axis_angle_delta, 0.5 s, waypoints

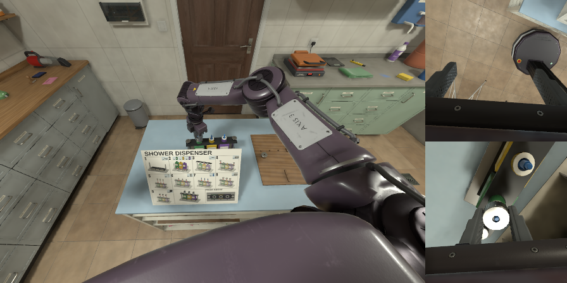R 612 -92 170, 0 0 -100, -93 -37 0, 34. L 326 484 457, 0 0 -100, 0 -100 0, 110. Base. Head -17 52. Camera 128 -20 752, 59 -19 -79, -30 -95 0

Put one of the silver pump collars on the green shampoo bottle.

right position: -0.1 -0.1 -0.7; gripper: 0.0
left position: 0.0 0.0 0.0
base: 0.0 0.0 0.0
head: 0.2 0.0
